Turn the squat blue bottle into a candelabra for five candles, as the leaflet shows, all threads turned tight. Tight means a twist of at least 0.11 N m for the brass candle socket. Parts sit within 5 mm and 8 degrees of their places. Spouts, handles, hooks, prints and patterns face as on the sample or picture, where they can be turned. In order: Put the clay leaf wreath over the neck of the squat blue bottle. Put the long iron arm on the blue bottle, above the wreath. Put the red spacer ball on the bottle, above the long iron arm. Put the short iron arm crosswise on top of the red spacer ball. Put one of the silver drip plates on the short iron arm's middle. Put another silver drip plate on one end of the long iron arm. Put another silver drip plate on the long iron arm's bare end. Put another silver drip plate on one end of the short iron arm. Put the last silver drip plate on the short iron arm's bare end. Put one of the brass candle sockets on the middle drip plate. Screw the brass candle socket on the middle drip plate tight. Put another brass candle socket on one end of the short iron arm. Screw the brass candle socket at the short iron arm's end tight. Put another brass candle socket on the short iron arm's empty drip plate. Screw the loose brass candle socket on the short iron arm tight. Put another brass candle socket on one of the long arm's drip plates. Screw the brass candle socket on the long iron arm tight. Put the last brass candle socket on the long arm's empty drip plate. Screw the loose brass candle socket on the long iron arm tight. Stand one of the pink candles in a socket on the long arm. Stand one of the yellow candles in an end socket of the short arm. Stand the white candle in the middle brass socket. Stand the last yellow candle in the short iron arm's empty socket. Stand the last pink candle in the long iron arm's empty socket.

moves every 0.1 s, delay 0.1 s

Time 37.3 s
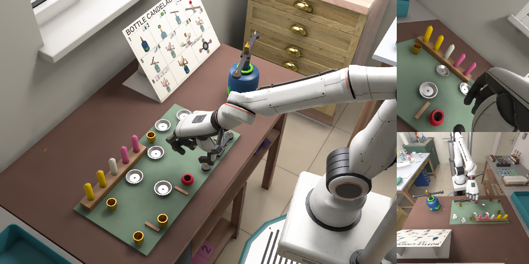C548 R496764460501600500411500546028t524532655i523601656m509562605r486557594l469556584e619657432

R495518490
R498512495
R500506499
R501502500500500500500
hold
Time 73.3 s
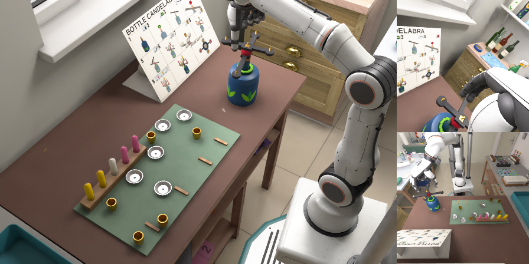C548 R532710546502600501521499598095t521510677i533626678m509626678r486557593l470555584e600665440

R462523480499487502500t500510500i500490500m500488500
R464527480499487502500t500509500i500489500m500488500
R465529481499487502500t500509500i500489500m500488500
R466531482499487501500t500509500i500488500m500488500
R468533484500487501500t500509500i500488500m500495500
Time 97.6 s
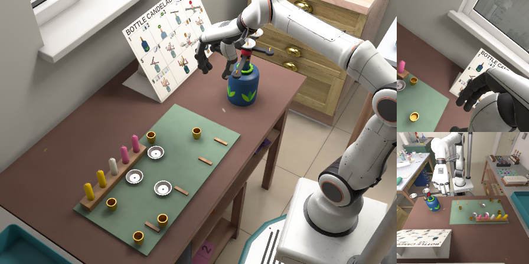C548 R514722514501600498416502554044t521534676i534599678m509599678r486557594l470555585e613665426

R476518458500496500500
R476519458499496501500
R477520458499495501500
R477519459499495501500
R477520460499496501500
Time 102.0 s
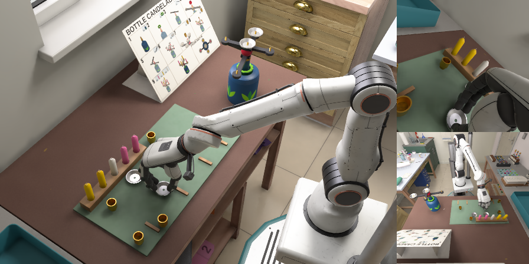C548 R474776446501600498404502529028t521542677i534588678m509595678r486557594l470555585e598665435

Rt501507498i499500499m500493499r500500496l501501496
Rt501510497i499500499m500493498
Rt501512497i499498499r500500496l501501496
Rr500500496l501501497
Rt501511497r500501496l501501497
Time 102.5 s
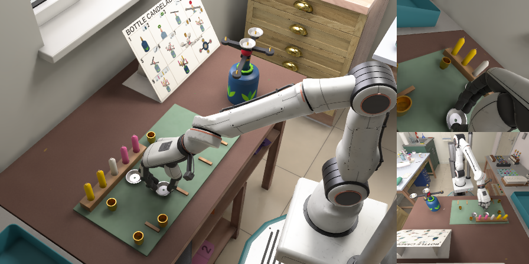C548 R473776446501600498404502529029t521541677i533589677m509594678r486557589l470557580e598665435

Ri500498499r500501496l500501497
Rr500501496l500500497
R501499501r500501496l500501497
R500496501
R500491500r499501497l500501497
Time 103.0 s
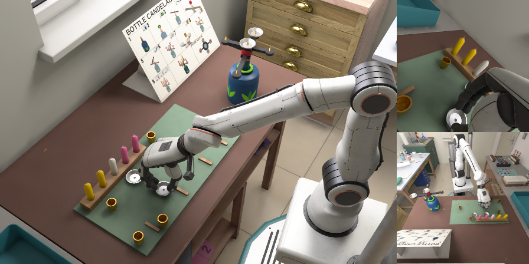C548 R474776446501600498404502529029t522542676i533589677m509594678r486558582l470558575e598665435

R500481500
R502473502r499502498l500501498
R507466509500502500500
R513462517500503500500
R519462526500503500500
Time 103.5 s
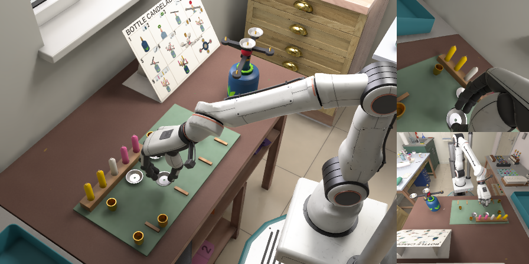C548 R475763449501600498405501531029t522542676i533589677m509594678r486560580l469560572e604665434

R523464532500503500500
R526467536500504500500
R528470538500504499500
R529472539500503499500
R529473540500503499500
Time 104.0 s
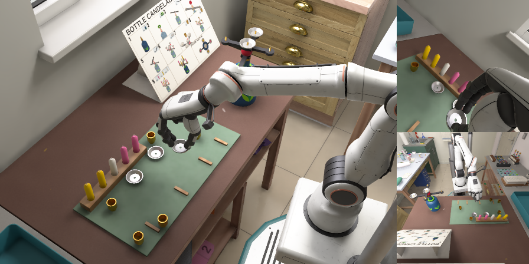C548 R489745467500600498407501537029t522542676i533589677m509594678r486560580l469560572e618665431

R529474541500504499500
R529475541501504499500
R529477541501504499500
R530477542501504499500
R530478542501503498500
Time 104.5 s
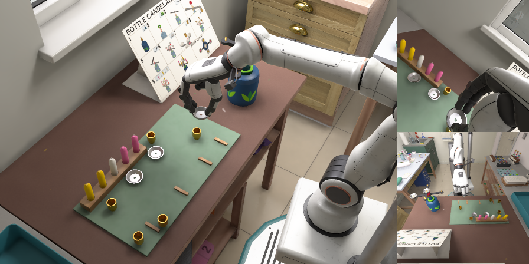C548 R504731488499600497410500543029t522542676i533589677m509594678r486560580l469560572e623667424

R530478543501503498500
R530480543500504499500
R531481543500504499500
R530483541501504499500
R527485538501504499500
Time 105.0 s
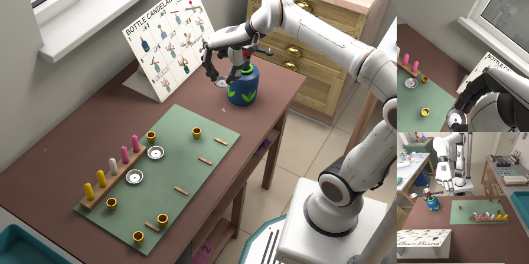C548 R521720511499600497413501549029t522542676i533589677m509594678r486560580l469560572e617666420

R524489533
R519493528500502499500
R513497519500502499500
R508500511
R504500505
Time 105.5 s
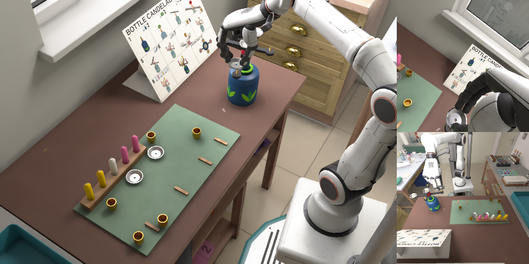C548 R531715525500600497415501553029t522542676i533589677m509594678r486560580l469560572e611665424

hold
hold
hold
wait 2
R500501500
hold
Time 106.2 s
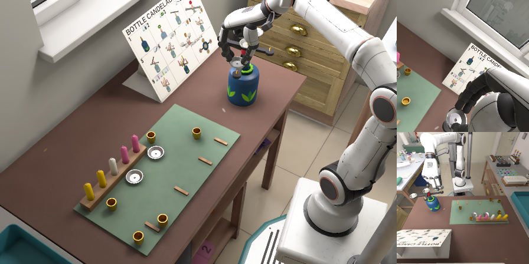C548 R532715526500600497415502553029t522542676i533589677m509594678r486560580l469560572e611665425

R500500499
hold
hold
hold
R501502501
R501504501
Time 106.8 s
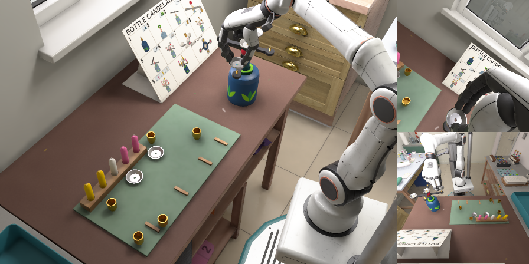C548 R532716526500600497415502553029t522542676i533589677m509594678r486560580l469560572e611665424

R501505501
R501505501
R501505500
R501505500
R501505500
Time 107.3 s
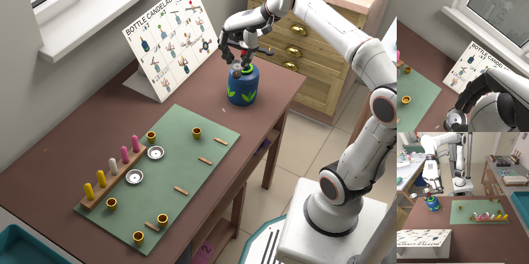C548 R532719526500600497415502553029t522542676i533589677m509594678r486560580l469560572e611665424

R500505500
R500505500
R500505500
R501505500
R501505499
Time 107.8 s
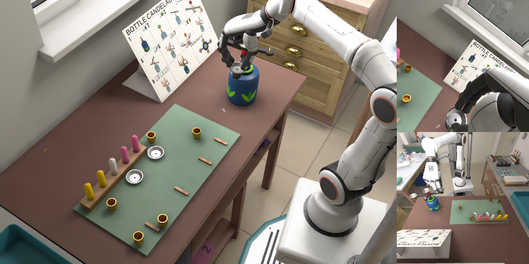C548 R532722526500600497415502553029t522542676i533589677m509594678r486560580l469560572e611665424

R500505499
R500505500
R500505500
R500505500
hold
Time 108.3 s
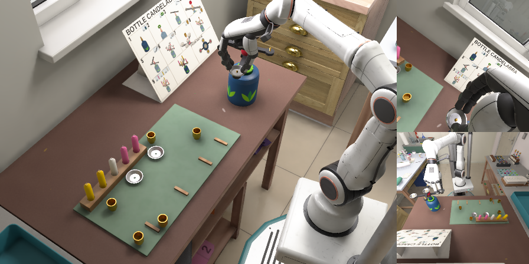C548 R532725526500600497415502553029t522542676i533589677m509594678r486560580l469560572e611665424

hold
hold
hold
Rt501509498i500499500m499494498r500501501l501499501
Rt500502499i500504501m499499499r500499502l502497503
Rt500494500i500509501m500504499r500498507l502497509
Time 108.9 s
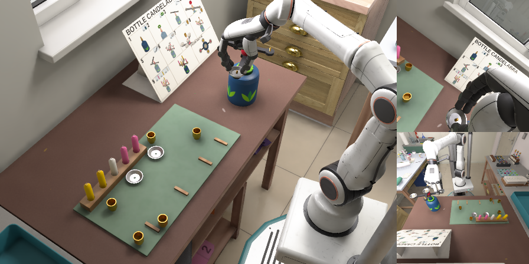C548 R532725526500600497415502553029t522542676i533589677m509594678r486560580l469559573e611665424

Rt500491501i500510501m500506500r500497512l501498507
Rt500491501m500506500
Rm500503500r500499506l500500502
Rl500500502
Rl500500502
R501496500l500500503
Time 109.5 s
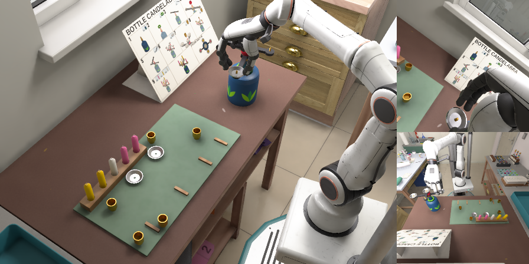C548 R532725526500600497415502553046t522533677i533600678m509600678r486557593l470556582e611665424

R501490500
R497487497500503500500l501499502
R490488493500507500500
R482493488501511500500t500502500i500499500m500499500
R476501483500515499500
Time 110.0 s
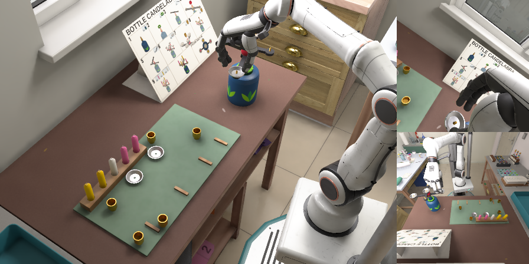C548 R530721525500600497418502557046t522533677i533600678m509600678r486557594l470555585e612665423

R471508480500517499500
R470512480500518500500
R470513480500518501500
R470514480501518501500
R471515480501518501500
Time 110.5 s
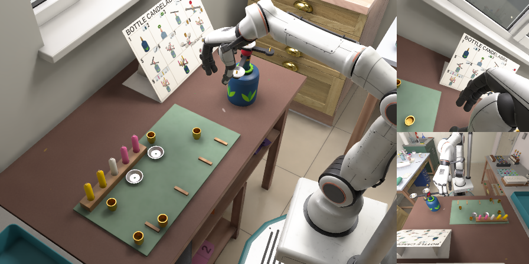C548 R515725515500600497440502580043t522534677i533599678m509599678r486557594l470555585e616666425

R471516480500518500500
R472516481499518500500
R472517482499518500500
R473517482500518500500
R473518481500518500500
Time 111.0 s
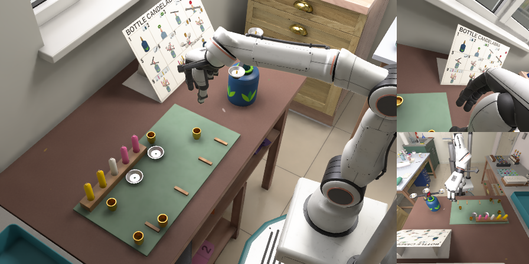C548 R499734505499600498471501596043t522534677i533599678m509599678r486557594l470555585e608665433

R473518481500517500500
R473520482499518500500
R474520483499518500500
R474521483499517500500
R475521483500517500500
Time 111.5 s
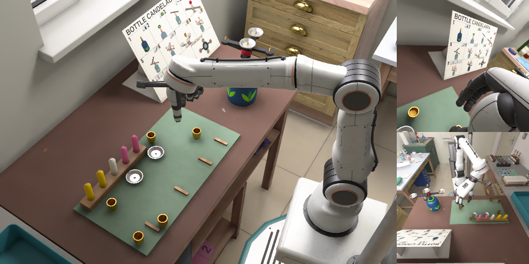C548 R484744495498600499505501600043t522534677i533599678m509599678r486557594l470555585e588666438

R475522483500518500500
R477523484499517500500
R478524484499517500500
R482523487500515500500
R487521491500512501500
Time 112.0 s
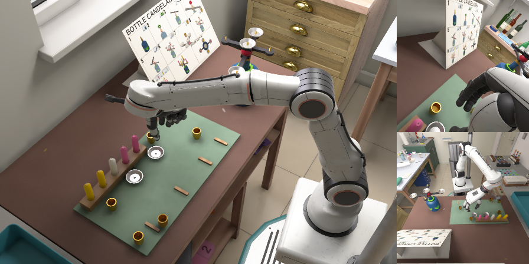C548 R470757486498600500538501592043t522534677i533599678m509599678r486557594l470555585e564675439

R493517495499509501500
R497511497499506500500
R499506499499504500500
hold
hold
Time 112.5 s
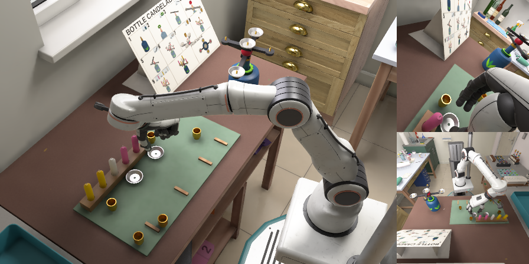C548 R466765482498600500553501585043t522534677i533599678m509599678r486557594l470555585e554681440

hold
hold
hold
R502499501
hold
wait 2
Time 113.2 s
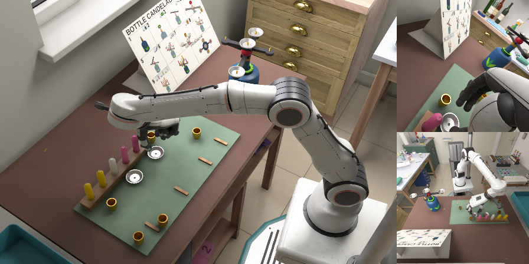C548 R466765483498600500553501585043t522534677i533599678m509599678r486557594l470555585e555681440

R501507501
R502516501
R502521501
R501519501
R502515501
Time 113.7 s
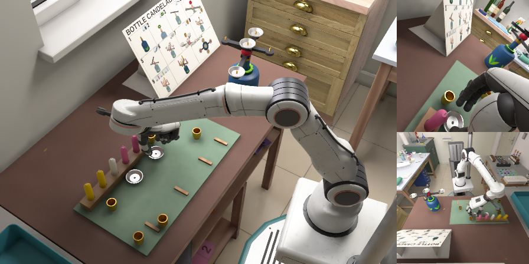C548 R466772483498600500553501585043t522534677i533599678m509599678r486557594l470555585e554682440

R502509500
R501502500
R501500500
Rt500503500i500497500m500498500
Rt500509500i500491500m500492500
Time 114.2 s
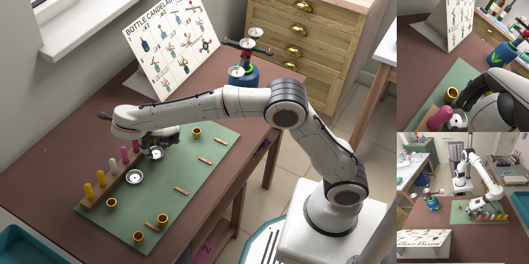C548 R466776483498600500553501585043t522535677i533599678m509599678r486557594l470555585e553682440

Rt500512500i500487500m500488500
Rt500513500i500487500m500488500
Rt500502499i500500499m500500499
Rt501507497i500502498m500498497r500501498l500501498
Rt501509496i499501498m500497497r500500496l501500496
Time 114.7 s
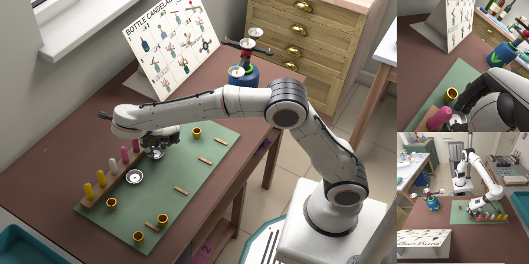C548 R466775483498600500553501585028t521541678i533587678m509593679r486557594l470555585e553682440

Rt501509497r500500496l501501496
Rt501510497i500497499m500495498r500500496l501501496
Rt501511497m500494498r500500496l501501496
Rr500501496
Rr500501496l500501497
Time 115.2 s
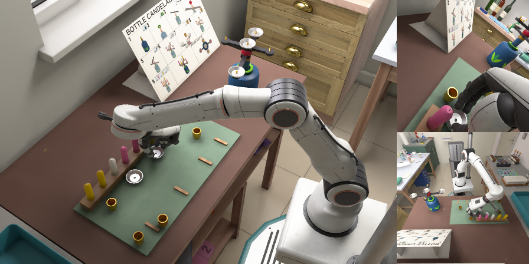C548 R466776483498600500553501585029t522542676i534589677m509594678r486557587l470557578e553682440

R501496500r500501496l500501497
R501491500
R501483501r499501497l500501497
R502475502500499501500
R507469510500494501500r499502498l500501498
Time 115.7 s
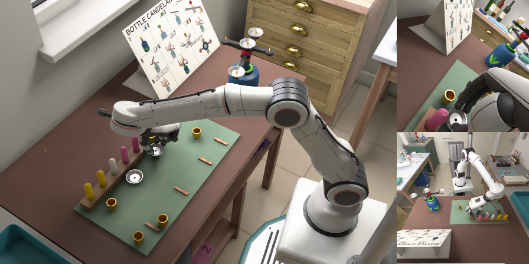C548 R466771483498600500553501585029t522542676i534589677m509594678r486558582l469558574e554682440

R514466518500490500500
R520465526500488500500
R522466530500486500500r500502499
R524467532500486500500
R525467532501486500500
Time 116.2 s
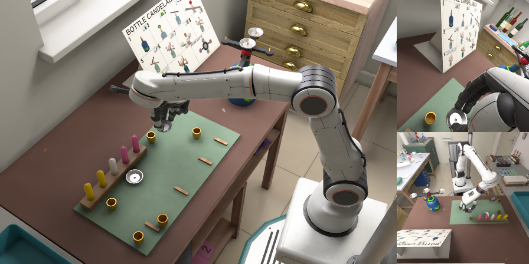C548 R475753495498600499533502594029t522542676i534589677m509594678r486560580l469559573e568673441

R525468532501487500500
R526468533501487500500
R526469534501486500500
R526470534501486500500
R526470534501487500500
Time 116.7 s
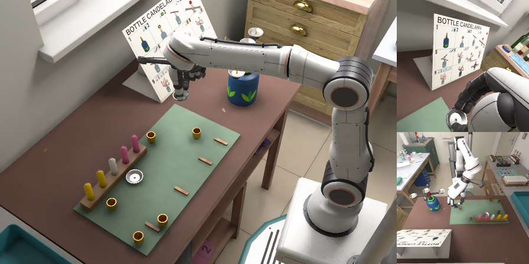C548 R489736513498600498507502600029t522542676i534589677m509594678r486561580l469559572e587667442

R527470534501486501500
R527471534500486501500
R527472535501487500500
R526472536501487500500
R526473535501486501500
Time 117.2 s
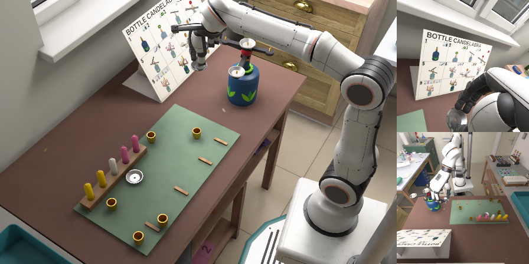C548 R503720532499600498481502598029t522542676i534589677m509594678r486561580l469559572e597665440

R527474535501486501500
R528475536501487500500
R527478536501487500500
R526483534501487500500
R523489529501489501500
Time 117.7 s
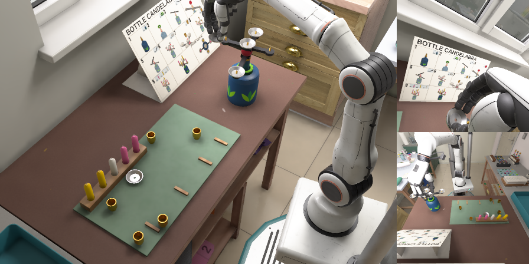C548 R518708552499600497456502590029t522542676i534589677m509594678r486561580l469559572e598665444

R518495523501492501500
R511502513501495500500
R505506506500497500500
R502504501500499500500
R501501500
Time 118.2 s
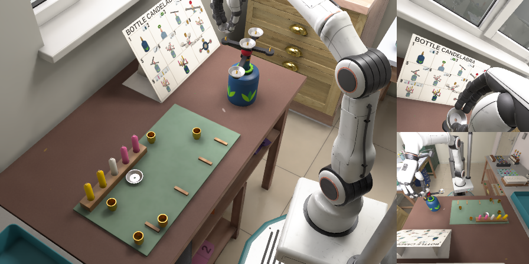C548 R525707561499600497445502584029t522542676i534589677m509594678r486561580l469559572e597666450

hold
hold
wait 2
R500499498
hold
hold
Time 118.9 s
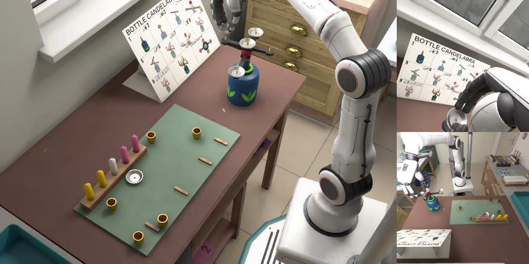C548 R525707560499600498446501584029t522542676i534589677m509594678r486561580l469559572e597666449

hold
R500501500
R501503500
R501505500
R501505500
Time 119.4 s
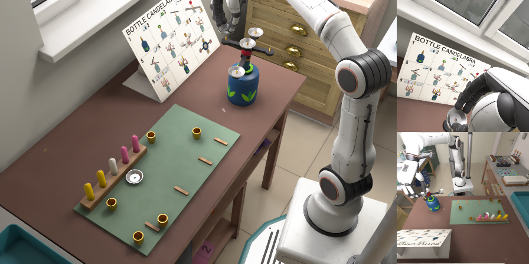C548 R525708560499600498446502584029t522542676i534589677m509594678r486561580l469559572e597666449

R500505500
R500504500
R501505499
R501505499
R501505499
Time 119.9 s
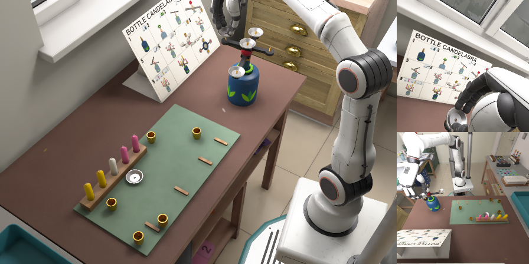C548 R525712561499600498446502584029t522542676i534589677m509594678r486561580l469559572e597666449

R500504500
R500505500
R501505499
R501505499
R500504499
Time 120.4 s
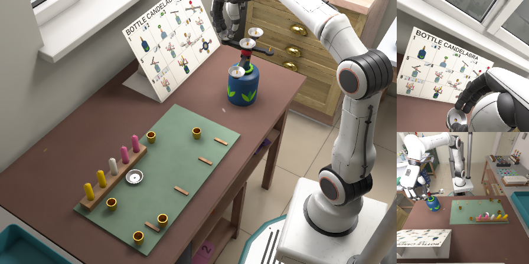C548 R525715561499600498446502584029t522542676i534589677m509594678r486561580l469559572e598666448

R500505499
R500505499
R501503500
R501501500
hold
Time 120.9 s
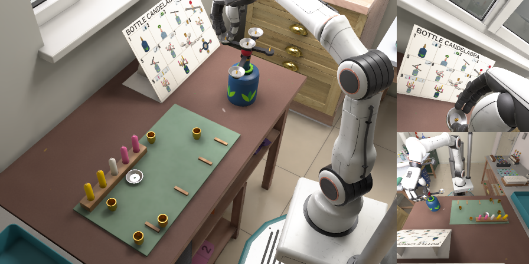C548 R525717561499600498446502584029t522542676i534589677m509594678r486561580l469559572e598666448

hold
hold
Rt501509498i499498500m499495498l500500501
Rt500502499i499503500m500499499r500498505l501497503
Rt500494500i500509501m500504500r500495508l501499506
R500499499t500490501i500511501m500506500r500498507l501498507
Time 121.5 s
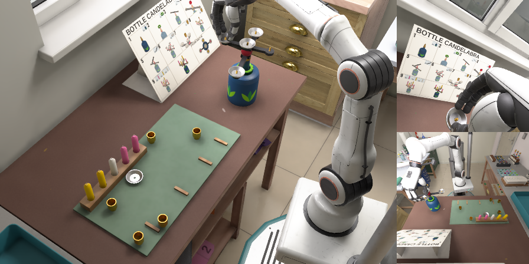C548 R525717561499600498446502584029t522542676i533590677m509594678r486560581l469558574e598666448

Rt500490501m500506500r500499504
Rt500495500i500503500m500503500r500500503
Rr500500503l500500502
Rr500500503l500500502
R501496499r500500503l500500502
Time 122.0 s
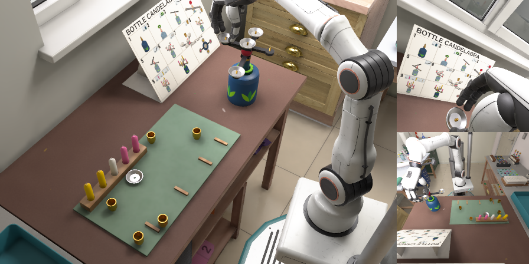C548 R525717561499600498446502584047t522532676i533600678m509600678r486557590l469556581e598666448

R501489499r500500503l500500502
R499483494500501500500
R497481485500504500500l501499501
R495484472500508500500t500501500m500499500l501499501
R492492458500510500500t500507499i500497499m500497499r500500498l501500499
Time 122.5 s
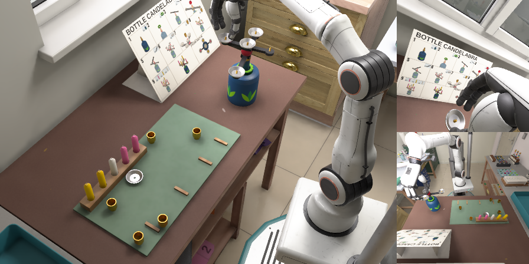C548 R524712558499600498448501585047t522532676i533600678m509601678r486557594l469556584e598666446

R488503450500511499500t500501500i500499500m500499500r499500500l501500500
R485509449500512499500t500506499i500496499m500497499r500500498l500500498
R483512449499512499500t500498501i500500501m500500501r500500501l500500501
R482514450499511499500t500502500i500499500m500499500r501500500
R480517451499511499500t500497501i500501501m500501501r500500501
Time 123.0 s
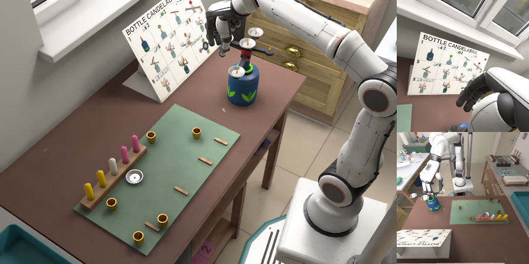C548 R517713533498600499468501595039t522537676i533597677m509598677r486557593l470556583e607665433

R478519453499512500500
R477519455499512500500i500501500
R475520455498512499500t500499500
R473522457498511499500
R471523458499511499500
